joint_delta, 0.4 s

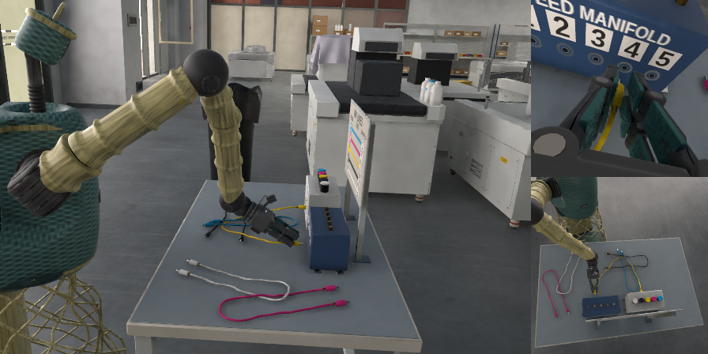R joints 130 12 22 120 40 60 148, 793 -181 73, 80 -30 -53, -35 -94 0, 14. Torso joints 586. Base. Camera 264 -1497 726, 30 91 -30, 95 -30 3

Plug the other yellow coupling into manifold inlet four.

R496501499495498500500486 B500500500
